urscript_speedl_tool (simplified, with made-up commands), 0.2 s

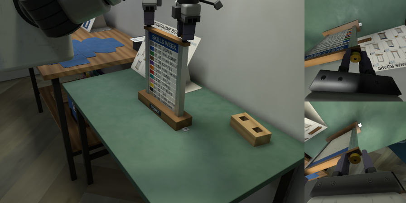R 114 250 892, 0 100 0, 28 0 -96, 36. L -11 252 1092, 0 100 0, -7 0 100, 25. Camera 1337, 0 50 87, 100 -1 0

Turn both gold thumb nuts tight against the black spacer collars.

right: speedl(in_tool([-0.001, 0.002, -0.002, -0.03, -0.01, -2.20]), a=5)
right: rq_move(156)
left: speedl(in_tool([0.000, 0.000, 0.000, 0.00, 0.00, 0.00]), a=5)
left: rq_move(255)
